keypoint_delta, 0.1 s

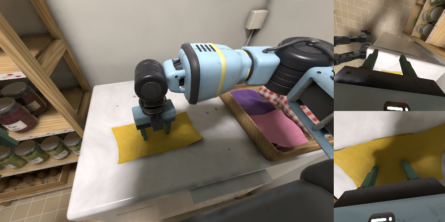R -35 383 247, 0 100 0, 95 0 30, 66. L -323 254 107, 0 100 0, -26 0 97, 60. Base. Camera 397, 0 74 67, 100 0 0

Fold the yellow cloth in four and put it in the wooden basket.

R500505499506501501498500499 L500500501500500499500500499 B500500500
